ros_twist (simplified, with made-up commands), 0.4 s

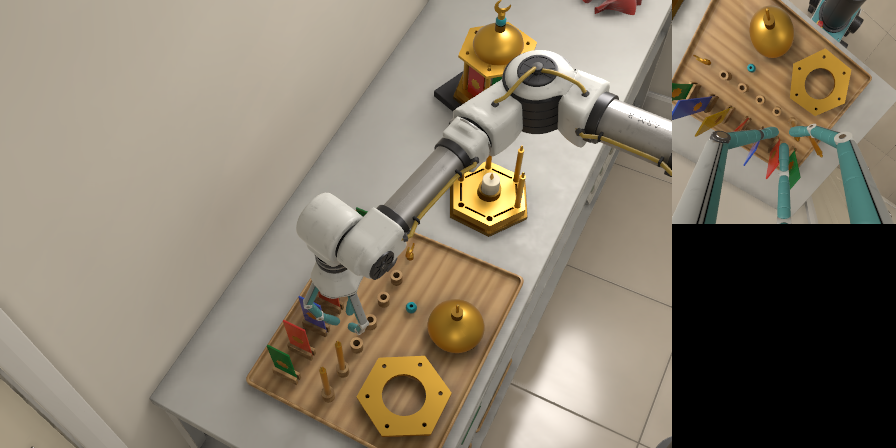R 603 -14 1021, -1 0 -100, 0 100 0, 19, tips 0 -16 199, 14 8 199, -14 8 200. Base. Camera 268 535 2274, 28 -48 -83, -91 -40 -8

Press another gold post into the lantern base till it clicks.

twist: {linear: {x: 0.006, y: 0.039, z: -0.064}, angular: {x: 0.00, y: 0.00, z: 0.00}}
gripper: {position: 0.019}
thumb: {thumb_x: 0.000, thumb_y: 0.000, thumb_z: 0.000}
index: {index_x: 0.000, index_y: 0.000, index_z: 0.000}
middle: {middle_x: 0.000, middle_y: 0.000, middle_z: 0.000}
cmd_vel: {linear: {x: 0.000, y: 0.000}, angular: {z: 0.000}}
